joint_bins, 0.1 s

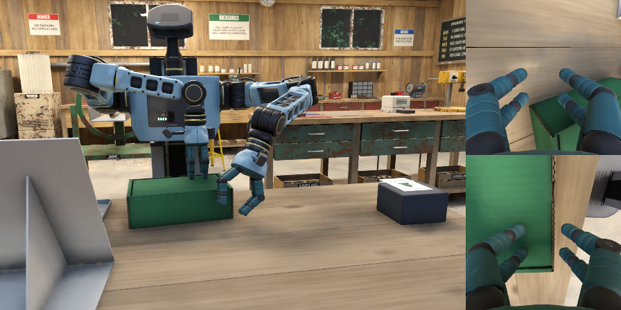R joints 106 8 -102 94 -75 79 81, 402 48 93, 0 0 -100, -100 -3 0, 44, tips 19 -30 131, 19 30 131, -19 30 131, -19 -30 131. L joints 96 41 -107 84 -71 48 -54, 594 119 55, 26 -45 -85, -7 -89 45, 39, tips 19 28 131, 19 -28 131, -19 -28 131, -19 28 131. Torso joints 605. Base. Camera 1383 -17 334, -97 17 -20, 17 99 -1

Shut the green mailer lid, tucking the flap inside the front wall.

129 130 129 124 129 130 122 58 128 129 128 128 127 128 128 126 128 128 130 128 134 141 122 139 124 121 139 70 128 128 128 128 128 128 128 128 128 128 128 128 128 128 128 128
